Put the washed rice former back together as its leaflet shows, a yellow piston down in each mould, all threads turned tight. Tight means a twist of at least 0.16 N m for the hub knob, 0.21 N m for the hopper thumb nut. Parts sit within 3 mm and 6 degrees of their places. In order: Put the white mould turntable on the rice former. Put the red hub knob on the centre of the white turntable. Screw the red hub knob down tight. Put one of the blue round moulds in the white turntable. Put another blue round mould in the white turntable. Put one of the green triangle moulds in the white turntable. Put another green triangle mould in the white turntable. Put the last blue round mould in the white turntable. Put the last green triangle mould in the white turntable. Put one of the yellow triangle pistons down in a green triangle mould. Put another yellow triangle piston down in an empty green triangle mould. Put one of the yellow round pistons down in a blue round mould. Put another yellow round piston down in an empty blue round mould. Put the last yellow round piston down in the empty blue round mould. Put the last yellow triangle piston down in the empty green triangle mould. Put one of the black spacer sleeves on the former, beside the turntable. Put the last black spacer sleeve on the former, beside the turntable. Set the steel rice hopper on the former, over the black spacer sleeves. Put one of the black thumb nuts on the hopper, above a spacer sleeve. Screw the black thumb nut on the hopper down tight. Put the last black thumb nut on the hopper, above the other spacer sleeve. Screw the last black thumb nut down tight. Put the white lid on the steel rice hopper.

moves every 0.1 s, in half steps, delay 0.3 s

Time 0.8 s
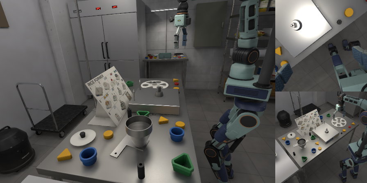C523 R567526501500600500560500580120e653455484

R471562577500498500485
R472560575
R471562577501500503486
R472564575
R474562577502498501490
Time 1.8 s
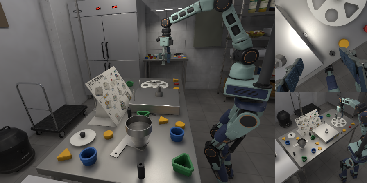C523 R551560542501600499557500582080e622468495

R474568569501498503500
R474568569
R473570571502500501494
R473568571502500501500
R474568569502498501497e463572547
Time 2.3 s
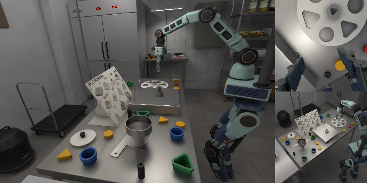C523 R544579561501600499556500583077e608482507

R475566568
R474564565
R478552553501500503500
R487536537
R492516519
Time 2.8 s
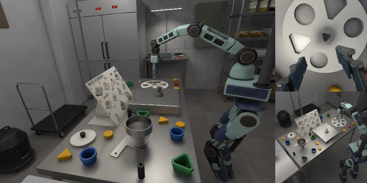C523 R537597580501600500556500583069e598503522

R497506508
hold
hold
hold
hold
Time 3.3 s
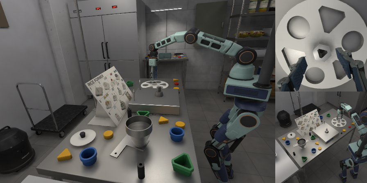C523 R535603585500600500556500583069e597511527

R500508500
R502518501500498500500
R503532499
R502540501
R502540501
R502536501
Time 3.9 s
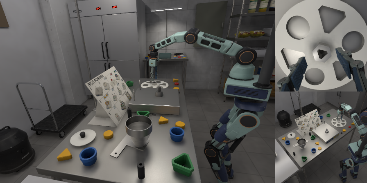C523 R536605585500600500555500584069e597512527

R500526500
R501520498
R500508500
hold
R500498500500500500460
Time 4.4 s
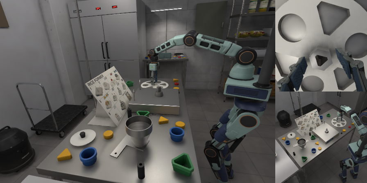C523 R536614585500600500555500584069e596516528

R500500500500500500460
R500500500500500500460
R500500500500500500460
R500500500500500500460
R500500500500500500490
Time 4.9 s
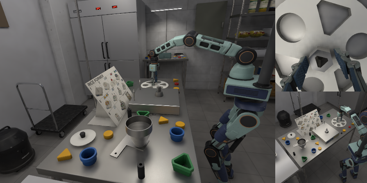C523 R536615585500600500555500584049e596516528

R500500500500500500490
R500500500500500500490
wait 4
R500486500
R498472499
R496446488502496501500
R497428473502492501500
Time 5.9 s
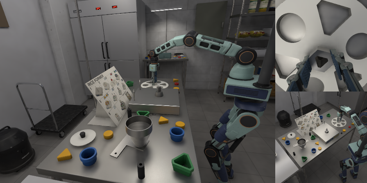C523 R536615585500600500555500584043e596515528

R494418449500490500500
R490424430500486500500
R487428418500482500500
R487430410500480500500
R488432412498482499500e511450442
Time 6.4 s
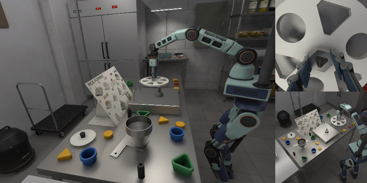C523 R534598575500600500548500588043e598502520

R488432412498482499500
R487434413500480500500
R488436412500480500500
R488446409498480499500
R487456403498480499500
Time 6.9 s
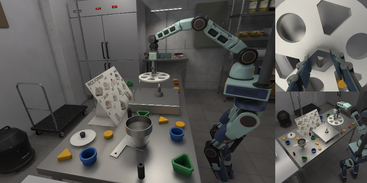C523 R531581551500600501531500595043e602487504

R487474399500478500500
R485484392499476502500
R485492392497478501500
R485494392498478499500
R485494392498476499500
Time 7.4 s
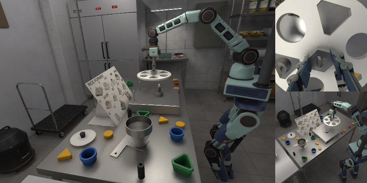C523 R527572524500600500511500599043e607480492

R485494392499476502500
R485496395499478502500
R486496393498476499500
R485496395498478499500e491512457
R487496403499480502500
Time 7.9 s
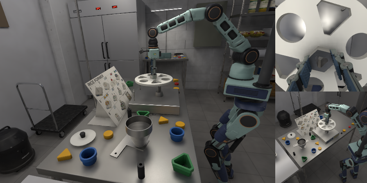C523 R522571495500600500489500599043e607479482

R491494428499484502500
R494494457500490500500
R496496481
R500496493499498502500
hold
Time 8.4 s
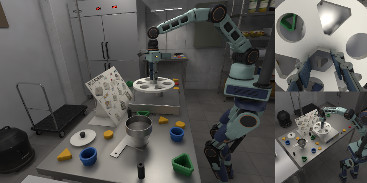C523 R519571473501600500472500596043e605482473

hold
R500494500
hold
hold
R500494500
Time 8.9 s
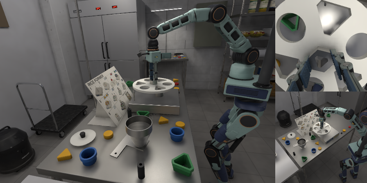C523 R519571472500600499472501596043e605482473

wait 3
R507494507
R515494517
R524494532
R529498542501500498500
R533496547
R533498547
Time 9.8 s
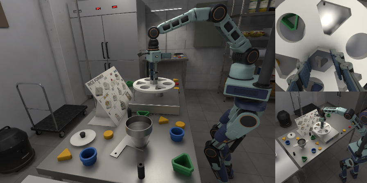C523 R521571474500600499472501596043e607479474

R531498543
R529502539
R519510525
R510518514
R502524504
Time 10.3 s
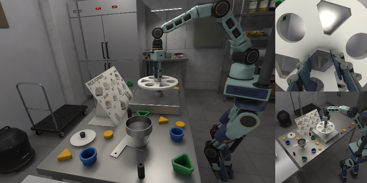C523 R529572486500600500471500596043e613474479

R502526501
R503522499
R503518499
R501520498
R500524500
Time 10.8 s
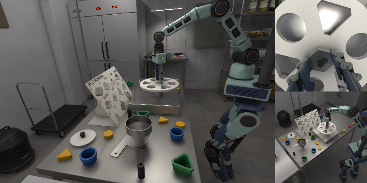C523 R531579489501600500472500596043e612475480

R500530500
R500530500
R502522501
R500508500
R502500501
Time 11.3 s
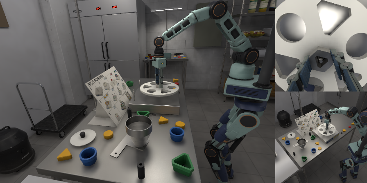C523 R531587489501600500472501596043e609477480

hold
hold
R500500500500500500512
hold
hold
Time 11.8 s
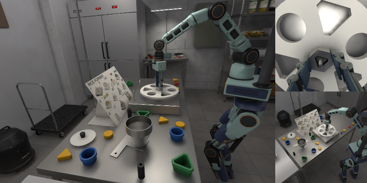C523 R531590489500600500472500596043e608478480

hold
hold
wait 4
R502502501
hold
R500500500
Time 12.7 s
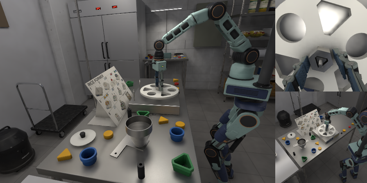C523 R531590489500600500472500596055e608478480

hold
R500498500
R500488500
R500472500
R502452504
R508442510
R517448529
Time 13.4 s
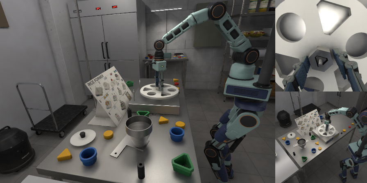C523 R531588489500600500472500596055e609477480

R529464549e531478512
R543488571
R552508580
R554522586
R553526585
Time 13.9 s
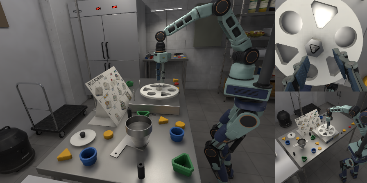C523 R536576497500600500472500596055e617471483

R554528586
R553528585500502500500
R553530585
R553530585
R551532584
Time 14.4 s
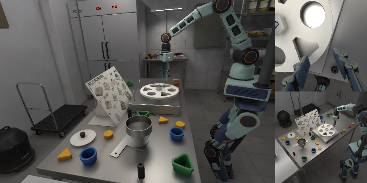C523 R553583523500600499472501596055e622468493

R553534585
R553536585e494508533
R551536584e493512534
R551536584503502499500
R553538585
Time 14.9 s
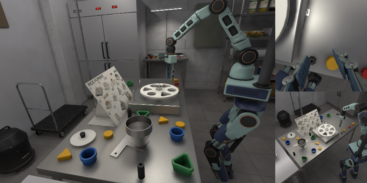C523 R566591544500600499472501596055e622469503

R552536583
R551536581
R549534580
R544532574
R536526557
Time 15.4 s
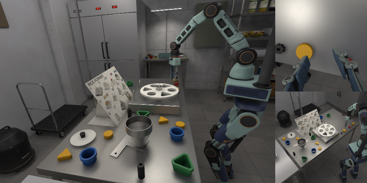C523 R580601567500600500473500596055e622475517

R522516535
R510506517
hold
hold
hold
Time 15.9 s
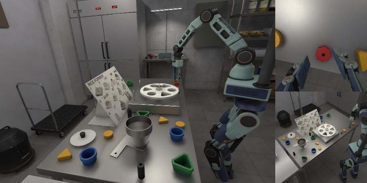C523 R589608582500600500473500596055e622479526

R500510500
R502522501
R502536501
R502542501500498500500
R503536499
